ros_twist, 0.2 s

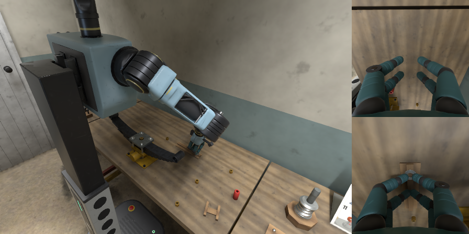R 426 -198 31, 1 15 -99, -100 0 -1, 6, tips 18 -11 130, 19 11 129, -19 6 128, -19 -6 128. L 363 427 160, 0 0 -100, 100 -1 0, 27, tips 18 22 131, 19 -22 131, -19 -22 131, -19 22 131. Base. Camera -245 -627 740, 64 56 -52, 66 -75 2

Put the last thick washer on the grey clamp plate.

right_twist: {linear: {x: -0.003, y: 0.001, z: 0.010}, angular: {x: -0.01, y: 0.00, z: 0.02}}
right_gripper: {position: 0.000}
right_thumb: {thumb_x: 0.000, thumb_y: 0.000, thumb_z: 0.000}
right_index: {index_x: 0.000, index_y: 0.000, index_z: 0.000}
right_middle: {middle_x: 0.000, middle_y: 0.000, middle_z: 0.000}
right_ring: {ring_x: 0.000, ring_y: 0.000, ring_z: 0.000}
left_twist: {linear: {x: 0.000, y: 0.000, z: 0.000}, angular: {x: 0.00, y: 0.00, z: 0.00}}
left_gripper: {position: 0.027}
left_thumb: {thumb_x: 0.000, thumb_y: 0.000, thumb_z: 0.000}
left_index: {index_x: 0.000, index_y: 0.000, index_z: 0.000}
left_middle: {middle_x: 0.000, middle_y: 0.000, middle_z: 0.000}
left_ring: {ring_x: 0.000, ring_y: 0.000, ring_z: 0.000}
cmd_vel: {linear: {x: 0.000, y: 0.000}, angular: {z: 0.00}}
